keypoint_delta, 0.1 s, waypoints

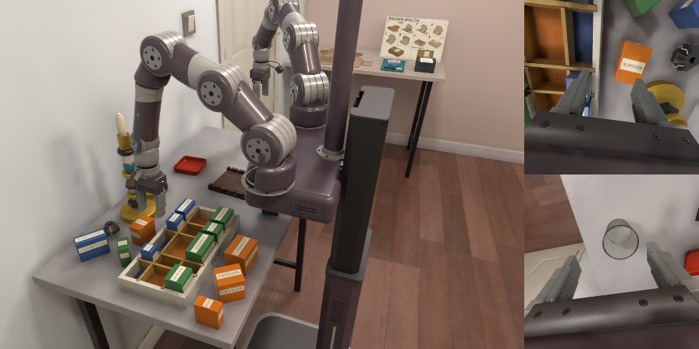R 1 575 1563, 0 100 0, -35 0 -94, 94. L -329 697 918, -4 100 -8, -91 0 42, 60. Base. Camera 813, 0 53 85, 100 -1 0

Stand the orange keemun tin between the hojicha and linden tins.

R500500500499500501499501501 L468513505487496482484497475 B500500500
